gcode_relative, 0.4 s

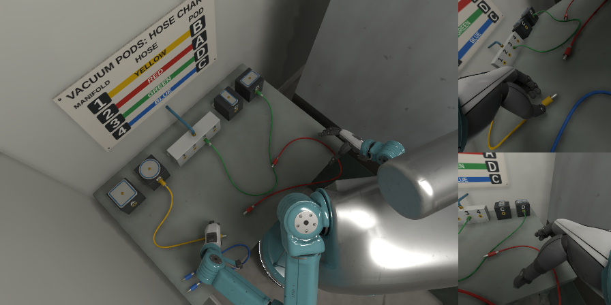R 323 14 131, -6 63 -77, 100 8 -1, 96, tips 15 -12 123, 21 106 124, 4 106 125. L 51 457 43, 0 -3 -100, -100 -3 0, 25, tips 15 -27 124, 24 -67 125, 6 -67 125. Base. Camera -52 426 1181, 35 -4 -94, -10 -100 1

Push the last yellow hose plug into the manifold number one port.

T2 G91 G1 X-0.2 Y0.3 Z-25.6 A-0.4 B0.1 C0.1 S25.2
